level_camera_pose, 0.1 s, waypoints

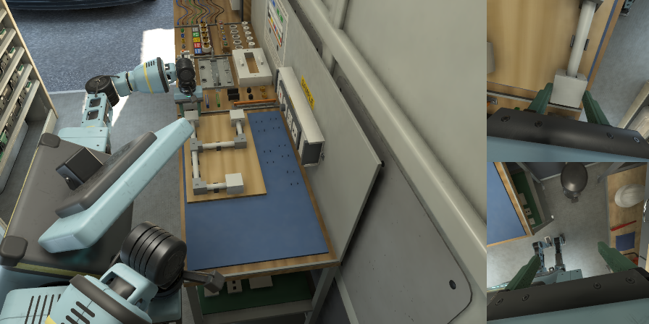R -124 670 265, 0 100 0, 14 0 -99, 110. L -211 937 1180, 1 100 1, -99 1 -15, 57. Base. Camera 1009, 0 72 69, 100 -1 0
R469668316500600500514500401110 L447734545501600501401501485057 B500500500

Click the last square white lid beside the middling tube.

R469667317500600500514500401110 L447736545500600500401500486047
